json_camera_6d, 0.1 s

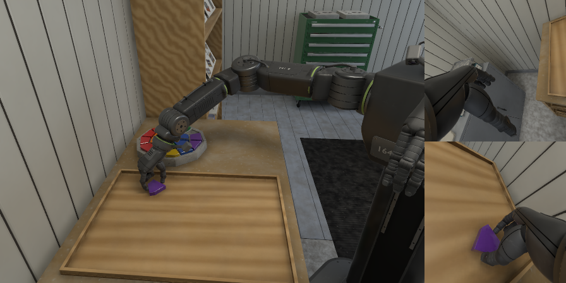R -178 129 889, 3 85 52, -80 33 -50, 28, tips 12 10 105, 12 64 105, 5 38 52, -9 35 47, -18 35 42. L 277 36 417, 2 86 51, 77 -34 54, 81, tips 13 10 103, 18 -89 104, 3 -90 105, -11 -90 102, -24 -88 86. Base. Camera 586, -1 -86 -51
{"right": {"position": [-0.178, 0.129, 0.889], "rotation": [0.597, 0.406, -0.692, -0.802, 0.329, -0.499], "gripper": 0.028, "thumb": [0.012, 0.010, 0.105], "index": [0.012, 0.064, 0.105], "middle": [0.005, 0.038, 0.052], "ring": [-0.009, 0.035, 0.047], "little": [-0.018, 0.035, 0.042]}, "left": {"position": [0.277, 0.036, 0.417], "rotation": [-0.639, -0.382, 0.668, 0.769, -0.335, 0.544], "gripper": 0.081, "thumb": [0.013, 0.010, 0.103], "index": [0.018, -0.089, 0.104], "middle": [0.003, -0.090, 0.105], "ring": [-0.011, -0.090, 0.102], "little": [-0.024, -0.088, 0.086]}, "base": [0.000, 0.000, 0.000]}

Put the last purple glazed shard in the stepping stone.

{"right": {"position": [-0.178, 0.112, 0.879], "rotation": [0.558, 0.426, -0.712, -0.830, 0.305, -0.468], "gripper": 0.037, "thumb": [0.012, 0.003, 0.105], "index": [0.012, 0.073, 0.105], "middle": [0.005, 0.037, 0.056], "ring": [-0.009, 0.034, 0.049], "little": [-0.018, 0.035, 0.044]}, "left": {"position": [0.277, 0.036, 0.417], "rotation": [-0.639, -0.382, 0.668, 0.769, -0.336, 0.544], "gripper": 0.081, "thumb": [0.013, 0.010, 0.103], "index": [0.018, -0.089, 0.104], "middle": [0.003, -0.090, 0.105], "ring": [-0.011, -0.090, 0.102], "little": [-0.024, -0.088, 0.086]}, "base": [0.000, 0.000, 0.000]}
